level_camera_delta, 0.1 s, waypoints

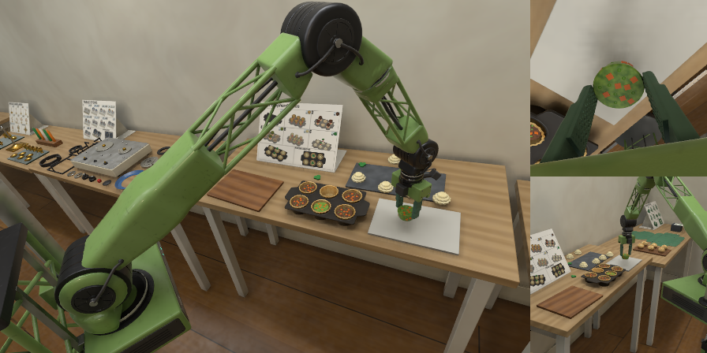R 345 746 726, 0 100 0, 42 0 -91, 56. Base. Camera 822, -11 58 81, 98 18 0

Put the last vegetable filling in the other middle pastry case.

R398491584500500501490 B500501500
